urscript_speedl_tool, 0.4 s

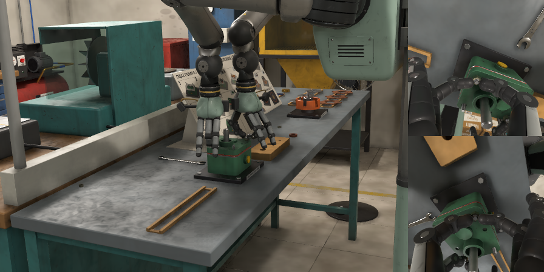R 113 416 1563, 0 100 1, 70 1 -71, 7, tips 0 -14 129, 23 84 142, 0 11 129, -23 87 141. L 6 416 1505, -1 100 1, 15 0 99, 7, tips 0 14 129, 23 -88 141, 0 -11 130, -23 -84 142. Base. Camera 511, -1 25 97, 100 4 0

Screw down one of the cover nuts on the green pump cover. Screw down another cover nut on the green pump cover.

speedl(in_tool([0.003, -0.001, 0.000, 0.00, -0.01, -1.14]), a=5) # right
rq_move(236) # right
set_thumb([0.000, -0.025, 0.013]) # right
set_index([0.000, 0.015, -0.008]) # right
set_middle([0.000, 0.032, 0.015]) # right
set_ring([0.000, 0.007, -0.005]) # right
speedl(in_tool([-0.003, 0.001, -0.001, 0.01, 0.00, -1.14]), a=5) # left
rq_move(237) # left
set_thumb([0.000, 0.018, 0.008]) # left
set_index([0.000, -0.006, -0.002]) # left
set_middle([0.000, -0.025, 0.013]) # left
set_ring([0.000, -0.020, -0.012]) # left
set_base([0.000, 0.000, 0.000])
